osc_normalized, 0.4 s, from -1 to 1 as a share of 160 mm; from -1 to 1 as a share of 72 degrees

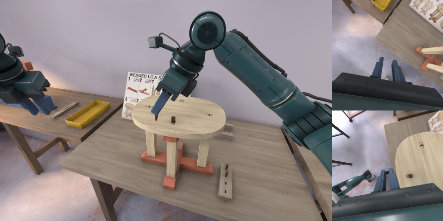R 472 -75 374, 22 43 -87, 88 -48 -1, 10. L 575 244 349, 35 -3 -94, -13 -99 -2, 24. Base. Camera 117 -19 580, 84 -19 -51, -22 -98 0

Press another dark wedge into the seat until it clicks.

[0.669, 0.010, -0.030, -0.001, 0.001, 0.009, 1.00, 0.000, 0.000, 0.000, 0.000, 0.000, 0.000, 0.56, 0.000, 0.000, 0.000]
